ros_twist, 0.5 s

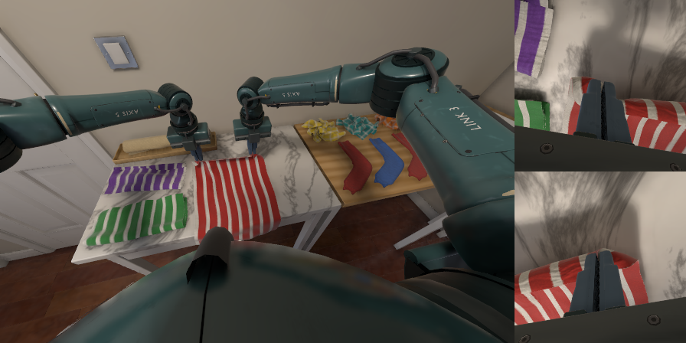R 554 -88 951, 10 1 -100, 0 -100 -1, 2. L 557 95 951, 10 -1 -99, 0 -100 1, 2. Base. Head -11 49. Camera 105 -16 1354, 65 -13 -75, -20 -98 0

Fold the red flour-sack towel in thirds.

right_twist: {linear: {x: 0.031, y: -0.005, z: -0.022}, angular: {x: 0.00, y: 0.01, z: 0.00}}
right_gripper: {position: 0.004}
left_twist: {linear: {x: 0.032, y: -0.004, z: -0.023}, angular: {x: 0.00, y: 0.01, z: 0.00}}
left_gripper: {position: 0.003}
cmd_vel: {linear: {x: 0.000, y: 0.000}, angular: {z: 0.000}}
head: {pan: 0.00, tilt: 0.00}
